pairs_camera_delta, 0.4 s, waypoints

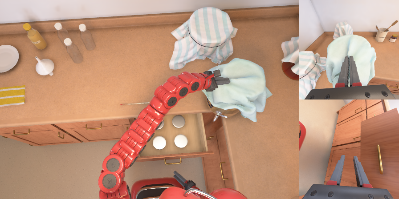R 165 478 1488, -62 -44 65, -5 -80 -59, 28. L 352 -86 1073, 83 -6 55, 28 90 -32, 3. Camera 2251, 0 -33 -94

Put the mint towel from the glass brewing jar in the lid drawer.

R: position x=+0 y=+0 z=+0 rotation rx=+0.0 ry=+0.1 rz=+0.0 | L: position x=-19 y=-34 z=-109 rotation rx=+1.5 ry=+7.3 rz=+0.8 grip=-3
